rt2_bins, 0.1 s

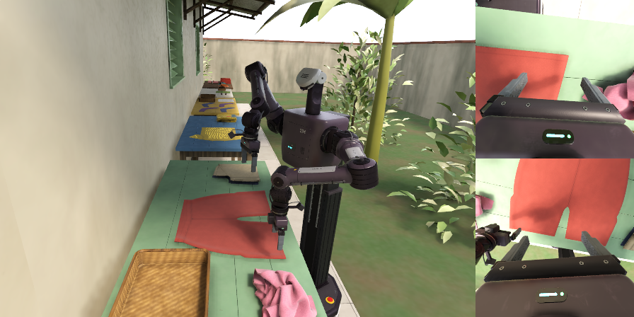R 398 -28 1126, 2 1 -100, -21 -98 -1, 107. L 410 221 887, 0 0 -100, 48 88 0, 110. Base. Camera 1124 1005 1625, -51 -79 -35, -85 53 3

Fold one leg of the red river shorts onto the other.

0 133 128 126 129 126 114 16 128 128 128 128 128 128 0 128 128 128
